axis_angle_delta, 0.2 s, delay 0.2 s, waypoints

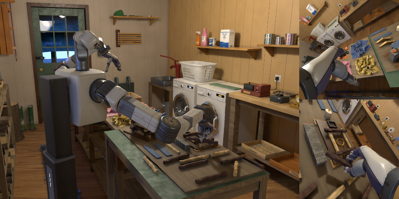R 590 -388 92, 0 0 -100, 93 38 0, 13, tips 16 32 124, 24 60 125, 6 60 125, -10 43 56, -22 42 51. L 480 380 436, 0 0 -100, -100 0 0, 96, tips 15 12 123, 21 -106 124, 4 -106 125, -13 -107 122, -28 -104 102. Base. Camera -593 -1330 685, 62 75 -23, 77 -64 0

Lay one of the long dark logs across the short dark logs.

right position: 6.4 4.6 0.9; rotation: 0.00 -0.01 -1.00 18.2; gripper: 0.0; thumb: 0.1 1.3 -0.4; index: -0.1 -0.7 -0.2; middle: 0.0 -0.6 -0.3; ring: 0.0 0.0 0.0; little: 0.1 -0.1 0.1
left position: 0.0 0.1 0.0
base: 0.0 0.1 0.0
